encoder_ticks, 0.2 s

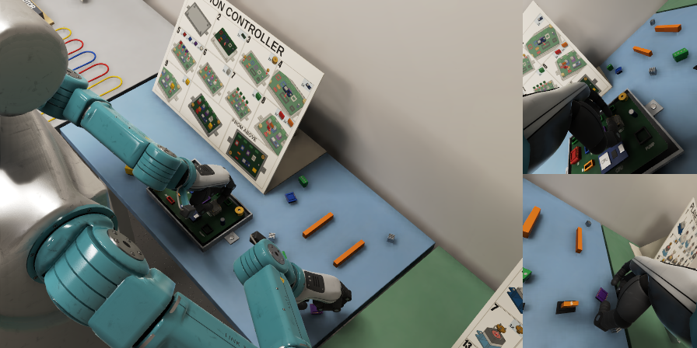R joints 36 56 -71 119 9 -86 105, 398 -302 819, 2 -1 -100, 80 -60 3, 23, tips 16 21 106, 17 73 107, 6 43 75. L joints 47 17 -85 106 5 -88 86, 397 5 826, 1 -3 -100, -100 -1 -1, 5, tips 17 -32 107, 18 -58 108, 6 -45 63. Torso joints 351. Base. Camera -57 -648 1917, 42 47 -78, 76 -65 1
2455,2685,1240,3401,2146,1071,3244,23,16,21,106,17,73,107,6,43,75,2578,2243,1081,3255,2107,1044,3032,5,17,-32,107,18,-58,108,6,-45,63,351,0,0,2048

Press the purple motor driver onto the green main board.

2456,2683,1240,3398,2148,1071,3243,22,16,20,106,16,73,107,6,43,75,2578,2243,1081,3243,2106,1053,3031,0,17,-39,102,20,-50,105,6,-45,63,350,0,0,2048
